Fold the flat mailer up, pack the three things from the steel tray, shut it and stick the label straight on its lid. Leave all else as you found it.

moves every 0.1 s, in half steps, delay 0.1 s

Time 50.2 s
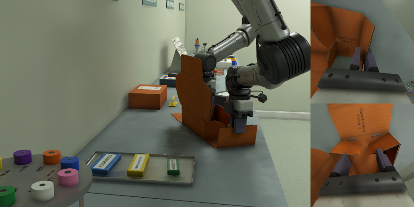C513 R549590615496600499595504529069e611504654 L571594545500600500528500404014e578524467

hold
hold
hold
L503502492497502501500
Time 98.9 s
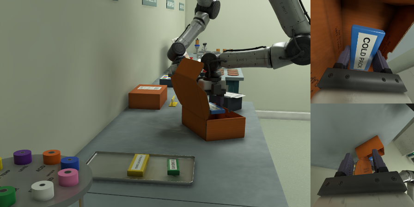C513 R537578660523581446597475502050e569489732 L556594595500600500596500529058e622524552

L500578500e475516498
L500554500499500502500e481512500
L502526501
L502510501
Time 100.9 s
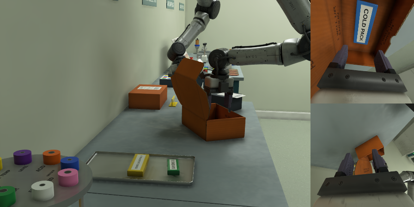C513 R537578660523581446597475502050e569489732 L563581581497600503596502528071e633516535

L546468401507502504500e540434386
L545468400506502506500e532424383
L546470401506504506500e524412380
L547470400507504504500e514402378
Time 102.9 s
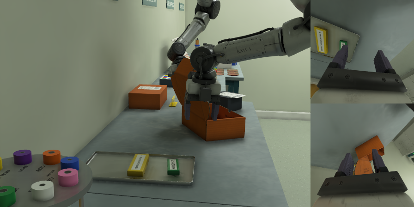C513 R537578660522581446597475502050e569489732 L527576516496600506600503502071e601507482

L392520476494510498500
L390520475494510498500
L391520478494512498500e401532517
L392520476494512498500e399524516
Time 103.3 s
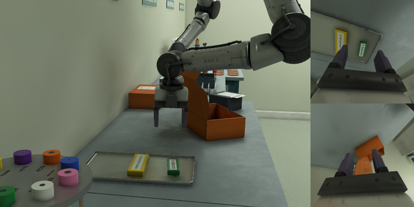C513 R537578660522581446597475502050e569489732 L507580512498600503600502495071e581516486

L399518476495510497500
L436510485497506498500
L474504495
hold
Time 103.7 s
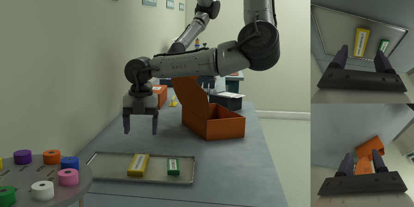C513 R537578660522581446597475502050e569489732 L490583508500600500599500489071e568519489

hold
hold
hold
L501534484
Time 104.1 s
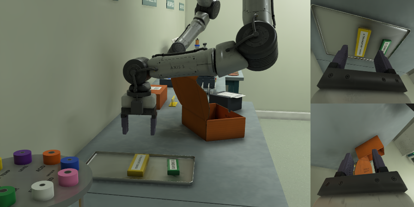C513 R537578660523581446597475502050e569489732 L490583508500600500599500489071e568519489

L499566468
L498578466
L497566475
L499554483
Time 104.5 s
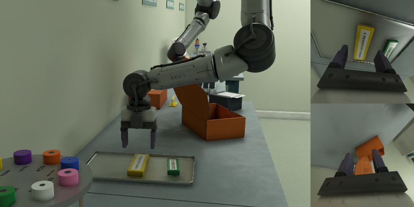C513 R537578660523581446597475502050e569489732 L490596503500600500599500489071e565521492

L499544490
L500538496
L498532499
L499518502
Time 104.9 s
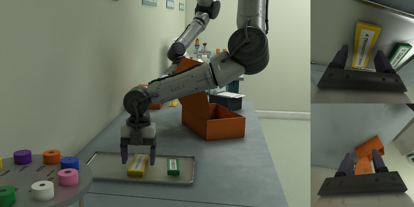C513 R537578660523581446597475502050e569489732 L490605501500600500599500489071e563523496

L500506500
hold
L500500500500500500496
hold
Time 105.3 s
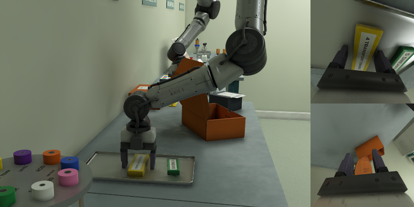C513 R537578660523581446597475502050e569489732 L490606501500600500599500489071e563523496

hold
hold
L500500500500500500496
hold
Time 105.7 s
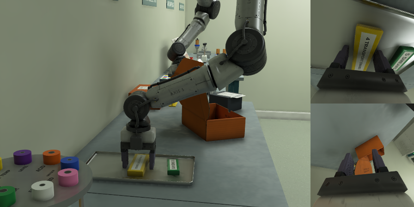C513 R537578660523581446597475502050e569489732 L490606501500600500599500489063e563523496

L500500500500500500496
hold
L500500500500500500496
hold
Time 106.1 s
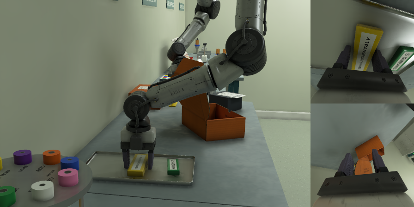C513 R537578660523581446597475502050e569489732 L490606501500600500599500489055e563523496

L500500500500500500496
hold
L500500500500500500496
hold
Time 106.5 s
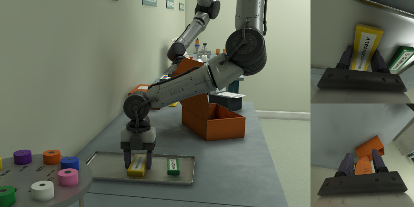C513 R537578660523581446597475502050e569489732 L490606501500600500599500489047e563523496

L500500500500500500496
hold
L500500500500500500496
hold
L500496500
L500478500
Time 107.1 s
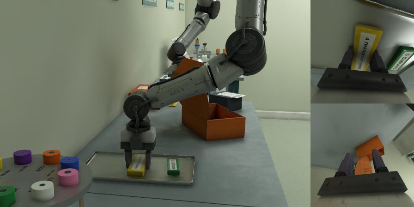C513 R537578660523581446597475502050e569489732 L490606501500600500599500489044e563523496

L501460498e512486477
L501468498
L501486498
hold
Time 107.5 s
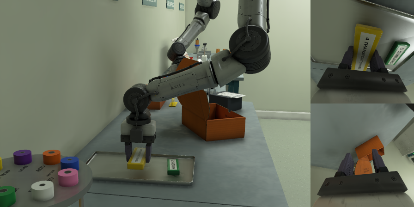C513 R537578660523581446597475502050e569489732 L490601501500600500599500489044e564521493

hold
L541486507499496502500
L583474515498490503500
L611468519496488502500
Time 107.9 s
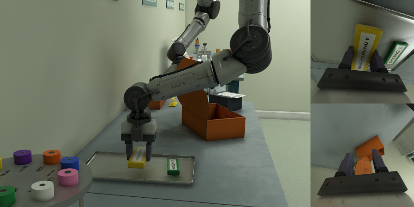C513 R537578660522581446597475502050e569489732 L495598502499600499600501491044e573520490

L609468520496488502500
L601466520495488504500e596466476
L604468519495486504500e592460476
L607468518498486503500
